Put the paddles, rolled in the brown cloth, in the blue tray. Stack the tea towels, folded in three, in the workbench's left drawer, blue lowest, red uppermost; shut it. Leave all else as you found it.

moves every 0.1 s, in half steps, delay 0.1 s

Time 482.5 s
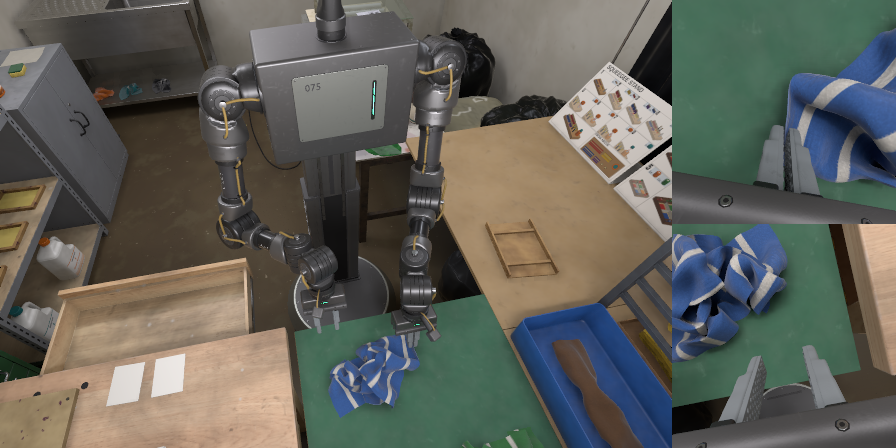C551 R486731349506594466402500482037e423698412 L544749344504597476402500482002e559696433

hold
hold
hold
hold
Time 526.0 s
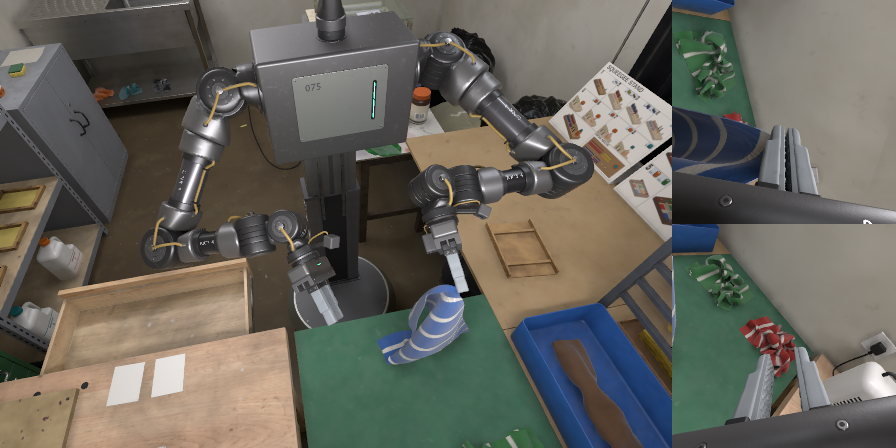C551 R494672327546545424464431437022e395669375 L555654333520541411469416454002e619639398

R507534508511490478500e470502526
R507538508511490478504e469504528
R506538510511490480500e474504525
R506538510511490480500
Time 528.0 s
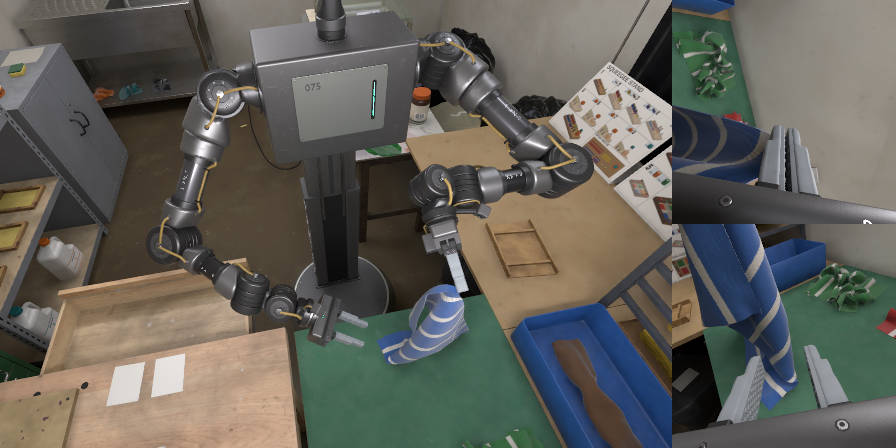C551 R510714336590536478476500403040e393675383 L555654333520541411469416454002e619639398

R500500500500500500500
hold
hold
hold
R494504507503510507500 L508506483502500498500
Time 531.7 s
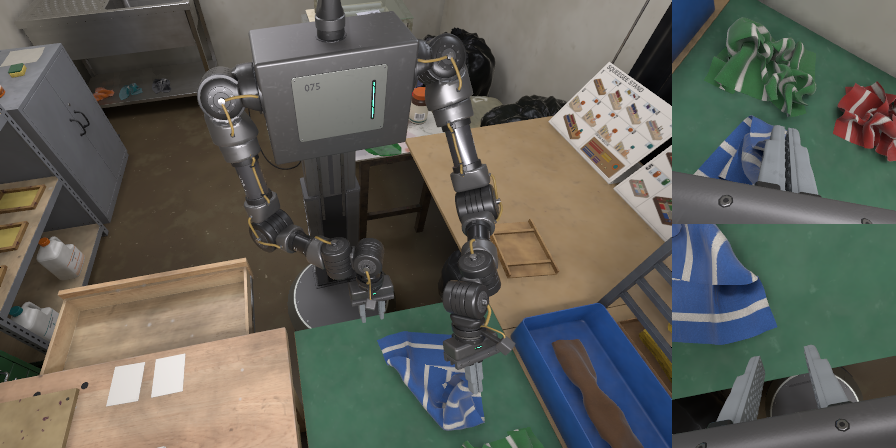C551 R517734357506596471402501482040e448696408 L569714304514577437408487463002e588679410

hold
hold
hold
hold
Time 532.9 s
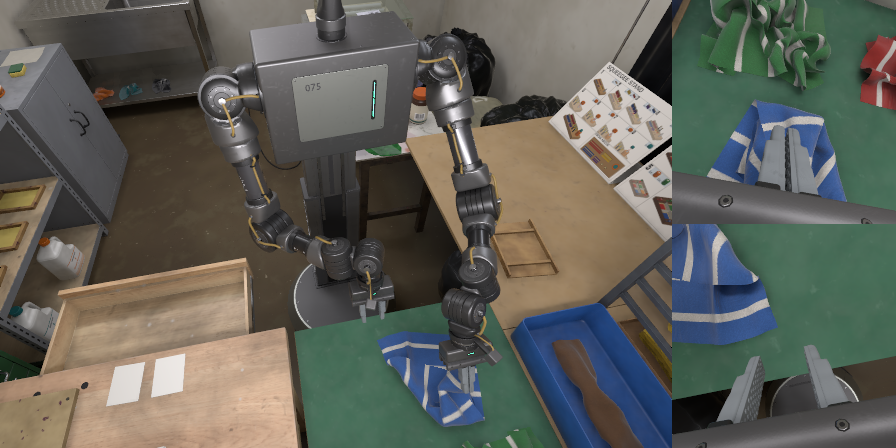C551 R517734356506596471402501482040e448696408 L569730308510582444402499481002e589680411

hold
L500500502502500500515
hold
hold
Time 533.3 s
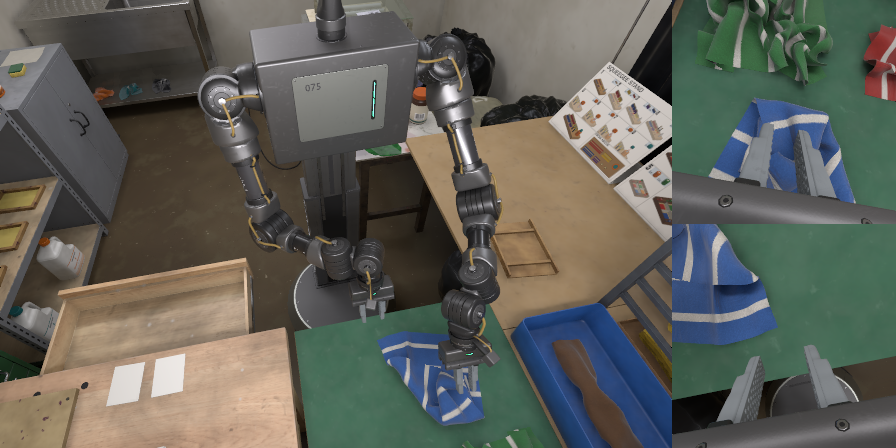C551 R517734356506596471402501482040e448696408 L569731309510583444402500482029e589680411

hold
L502494502500500500510
L507474514504504501500
L514454530510510500510e503502507
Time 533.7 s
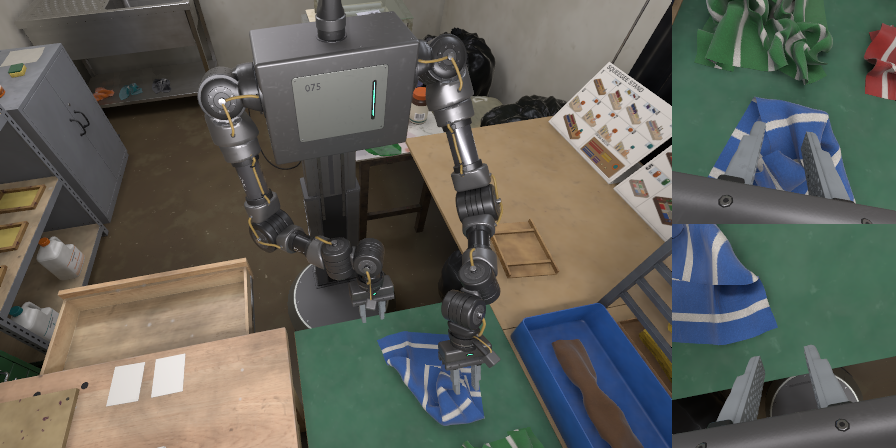C551 R517734356506596471402501482040e448696408 L569731309510583445402500482040e589680411

L518444537514514501500e491504502
R500500500500500500504 L520450539514514501500
R505506497502498500500 L519484545514512501500
R510514494502496500508 L517520553516510500505
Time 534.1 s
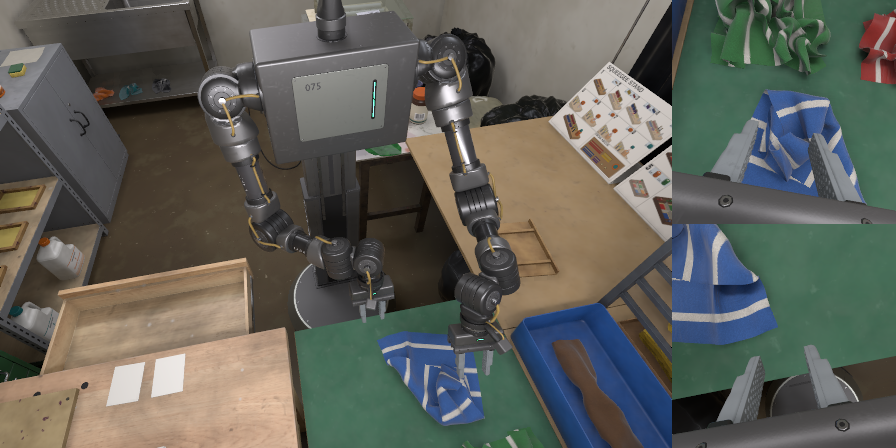C551 R517734356506596471402501482040e448696408 L573720316504587451400500491050e587681412

R512516492502496500500 L514538556516510500500
R512516492504496501505 L514540556516510500500
R512516492504496501500 L516538557516510500500
R512516492504496501504 L516538557516510500505e471516512
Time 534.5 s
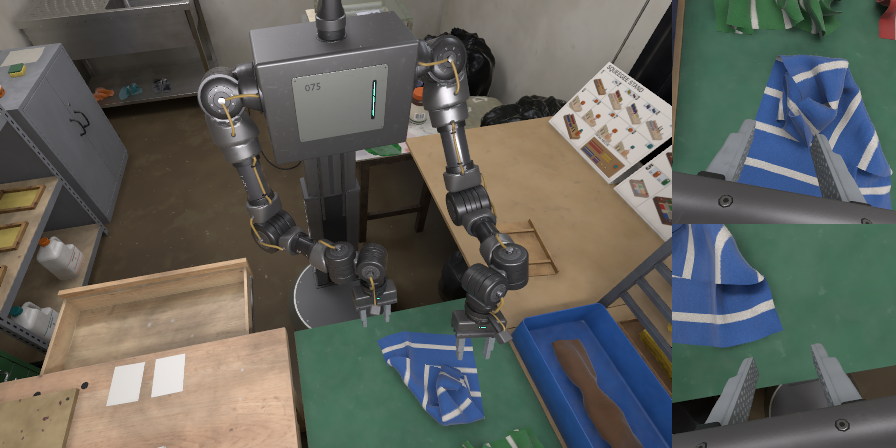C551 R519737355506596474402500479053e450695406 L576726328501592461400501499055e584685416

R512516492504496501500 L514540556516510500500e456520515
R512516492502496500504 L512540558516510500500e452518514
R512516492502496500500 L514538558517510498500e454516514
R510516492504496501504 L514538556517508498505e456514515
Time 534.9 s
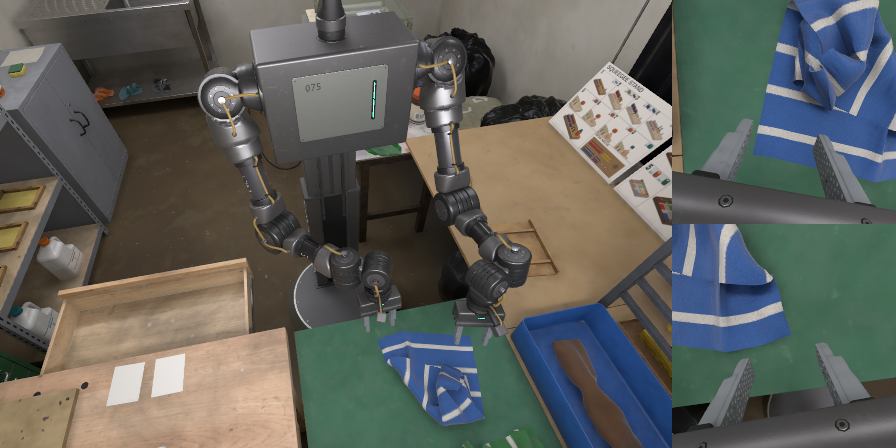C551 R522741353506597476403500476061e453694404 L580735342498596473400500508060e574690420

R512516492504494501500 L516538557517508498500e459514518
R512516494 L515536554516510500500e467512519
R507510497502498500500 L509522535e481506512
Le495502505
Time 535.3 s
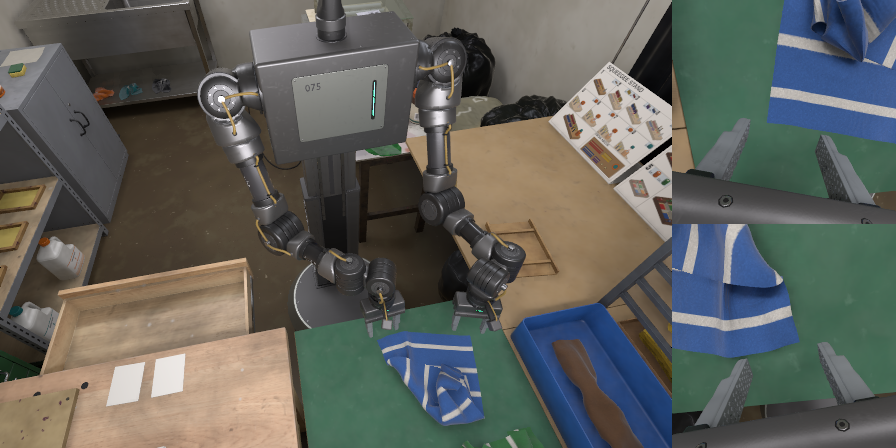C551 R525745352506598479404500473065e456692402 L583743353497599485401499515065e567692424

hold
hold
hold
R501514494 L497514493500498500500
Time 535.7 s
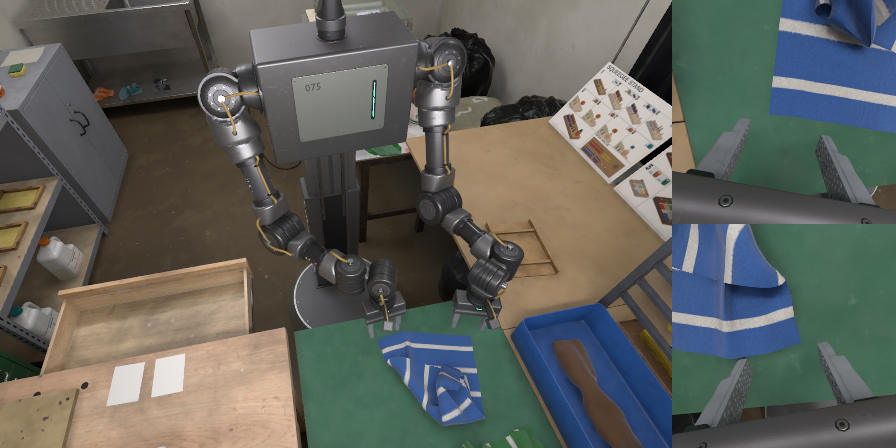C551 R525745351506598479404500472065e456692402 L583743354497599485401500515065e567692424

R504526491 L497530487500496500500e551504522
R507532489 L497540487e551502522
R506530491 L497538487500496500500e542498513
R501522494 L497526493
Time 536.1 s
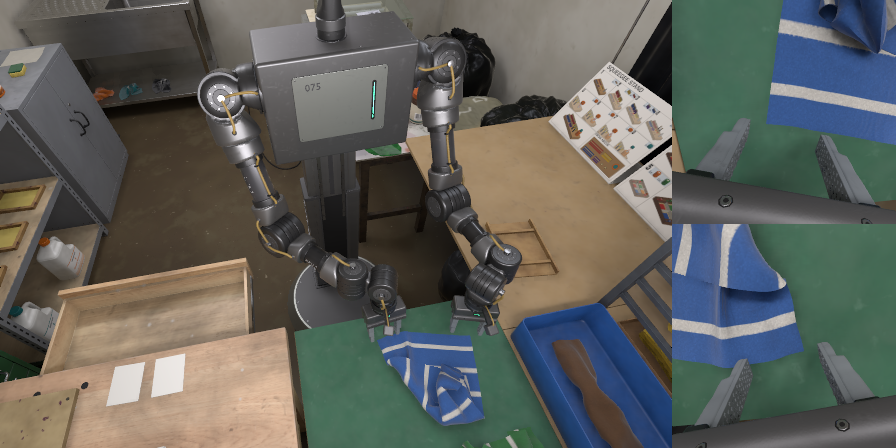C551 R526749350506598479404500472065e456691399 L583749351498599485401500513065e576693427

R500512498 L498514498
R500508502 L498508500
R500508502500500500492 L498508502500500500491
R503506503 L496506501
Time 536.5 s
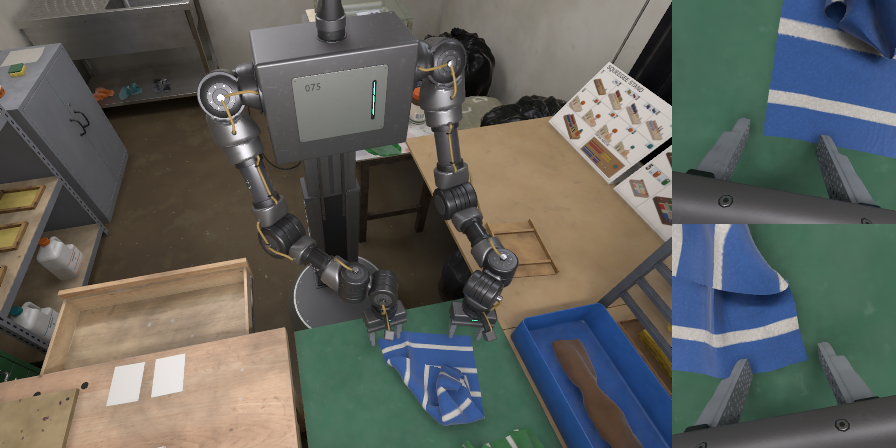C551 R526753349506598479404500472065e456690398 L583753351498599485401500511065e580692428

R507504504500500500483 L492502500500500500483
R512504503 L490500500
R508502502500500500489 L489500502500500500490
R508502502 L489500502
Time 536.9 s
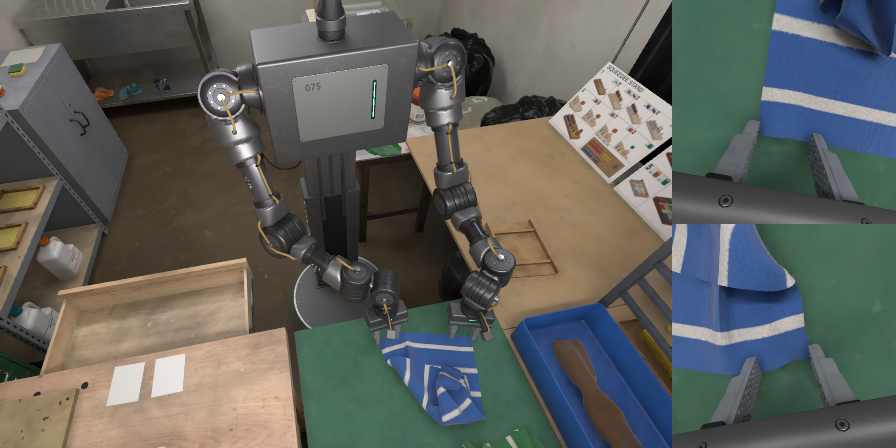C551 R528753350506598479404500472041e458690398 L581753351498599486401500511042e579693428

R508502502500500502490 L490500500500500500490
R512502503500500500490 L490500500500500500490
R510504502500500500491 L491502502500500500492
R511504505 L489502502
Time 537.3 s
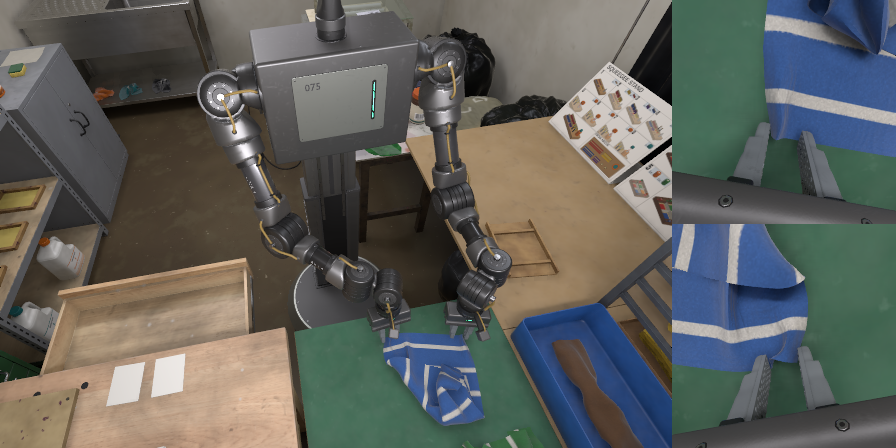C551 R530753350507598479404501472022e459689398 L579753351498599485401500511028e578693429

R509502504500500500492 L490502500500502500490
R512502503 L490502500500500500490
R510502502500500500494 L490500500500500500491
R512502503500500500494 L489500502500500502494
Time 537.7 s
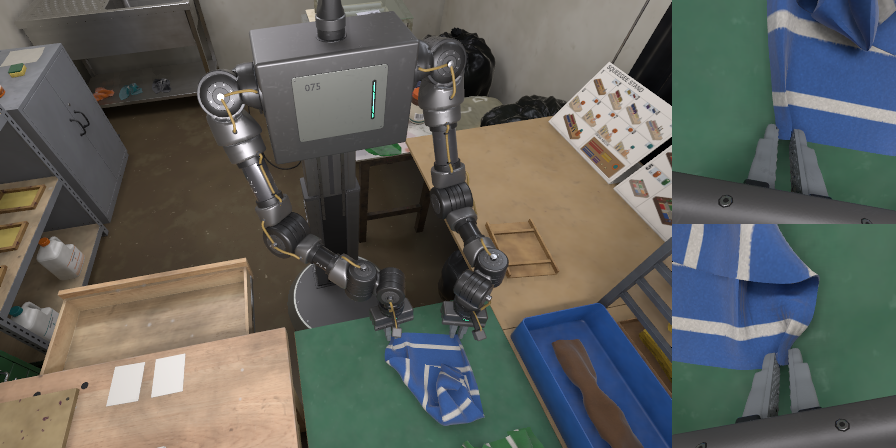C551 R532753351507598479404501472005e461689397 L576753351499599485401500511010e577693429

R508502502 L492502500500500502495
L494502501
R505502503
L500502500
